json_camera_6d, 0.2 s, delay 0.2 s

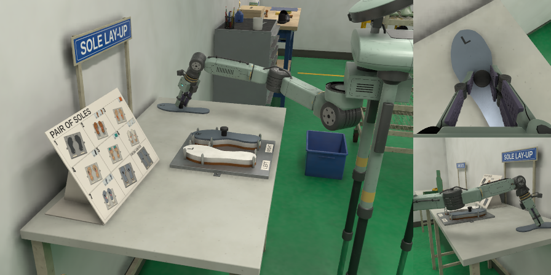R -123 -171 2058, -34 67 66, 71 -28 65, 31. Base. Camera 712, 1 -92 -40
{"arm": {"position": [-0.123, -0.171, 2.058], "rotation": [-0.615, -0.691, 0.379, 0.710, -0.277, 0.648], "gripper": 0.031}, "base": [0.000, 0.000, 0.000]}

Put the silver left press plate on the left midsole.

{"arm": {"position": [-0.123, -0.174, 2.057], "rotation": [-0.614, -0.692, 0.379, 0.710, -0.276, 0.648], "gripper": 0.019}, "base": [0.000, 0.000, 0.000]}
